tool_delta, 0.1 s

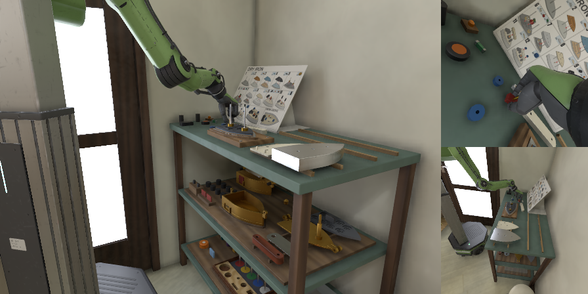R 40 227 1253, 17 98 -11, 59 -1 81, 6, tips 15 31 125, 16 62 126, 7 43 65, -10 42 57. Base. Camera 1050, 0 26 97, 100 1 0

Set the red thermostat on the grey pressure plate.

R497500480500499501494t501511497i502489497m500501498r500501499 B500500500
